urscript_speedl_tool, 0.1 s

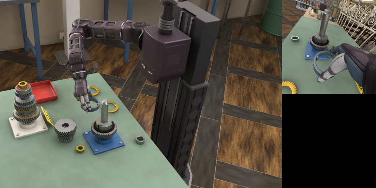R -143 887 1149, 37 93 -4, -3 -3 -100, 81, tips 12 -7 104, 20 88 105, 5 86 106, -9 36 47, -18 35 43. Base. Camera 992, 6 58 81, 100 -10 0

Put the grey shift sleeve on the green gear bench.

speedl(in_tool([-0.082, -0.029, 0.148, 0.00, 0.00, 0.00]), a=5)
rq_move(42)
set_thumb([0.000, 0.000, 0.000])
set_index([0.000, 0.000, 0.000])
set_middle([0.000, 0.000, 0.000])
set_ring([0.000, 0.000, 0.000])
set_little([0.000, 0.000, 0.000])
set_base([0.000, 0.000, 0.00])
